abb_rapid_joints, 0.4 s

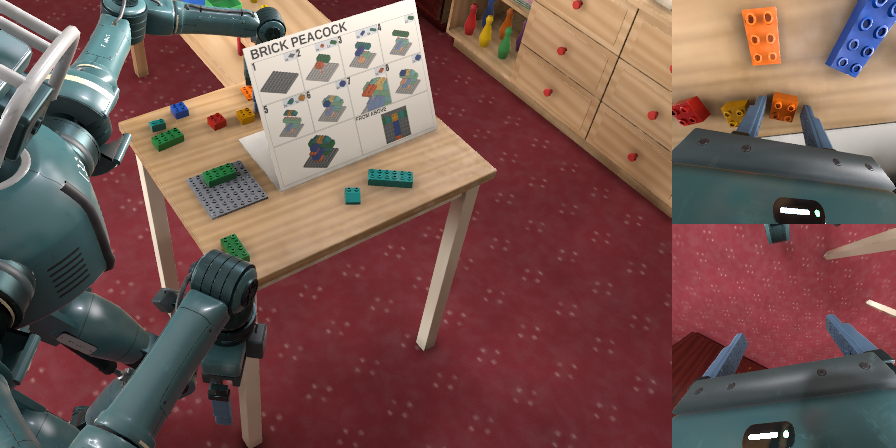R joints 109 46 -88 115 -71 98 -109, 382 -167 213, 0 0 -100, 0 100 0, 110. L joints 93 97 -106 76 93 -78 -95, 293 665 20, -1 -1 -100, 96 28 -1, 48. Torso joints 242. Base. Camera 523 -663 1077, -3 68 -74, 99 10 6
T_ROB_R: MoveAbsJ [108.9,46.5,-88.2,115.5,-71.4,98.2,-109.3], vmax, fine, tool0;
T_ROB_R: g_MoveTo 110.0;
T_ROB_L: MoveAbsJ [93.1,97.5,-105.6,76.0,92.9,-78.2,-95.5], vmax, fine, tool0;
T_ROB_L: g_MoveTo 48.4;
Set_torso [242.2];
Set_base [0.0,0.0,0.0];

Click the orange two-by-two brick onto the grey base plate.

T_ROB_L: g_MoveTo 0.0;
